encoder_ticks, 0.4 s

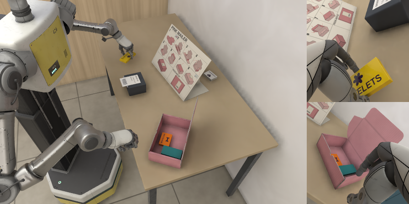R joints 4 45 -26 138 31 -64 18, 489 -203 985, 17 12 -98, 79 57 21, 25, tips 14 22 134, 16 80 135, 6 46 80, -11 44 71. L joints -47 38 20 128 56 -49 -29, 248 536 869, 7 13 -99, -95 33 -2, 33, tips 13 -15 134, 17 -80 135, 7 -48 70, -11 -45 62. Torso joints 841. Base. Camera 707 -698 1884, -14 64 -75, 98 22 0
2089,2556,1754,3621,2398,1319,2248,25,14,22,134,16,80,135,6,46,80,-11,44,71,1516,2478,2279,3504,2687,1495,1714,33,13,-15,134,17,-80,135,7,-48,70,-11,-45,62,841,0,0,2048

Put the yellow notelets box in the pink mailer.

2088,2556,1754,3621,2398,1319,2248,25,14,22,134,16,80,136,6,47,80,-11,44,71,1569,2603,2289,3549,2782,1425,1710,18,14,-29,132,18,-66,132,7,-49,68,-11,-45,61,841,0,0,2048
